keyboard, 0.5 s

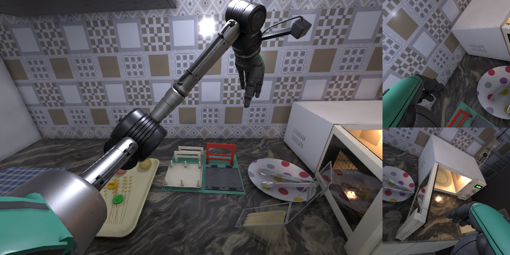R 395 120 125, 0 100 1, 56 0 83, 96, tips 15 -12 123, 21 106 124, 4 106 125, -13 107 122, -28 104 102. L 178 132 473, 0 100 4, -53 3 -85, 91, tips 15 6 124, 21 -99 126, 4 -100 125, -12 -100 122, -28 -100 104. Base. Head 34 23. Camera 516, -1 43 90, 100 3 0

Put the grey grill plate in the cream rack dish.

L> a29 f112 w2 i6 q8 x46 thumb 0 -21 0 index 0 20 0 middle 0 19 0 ring 0 19 0 little 1 16 4
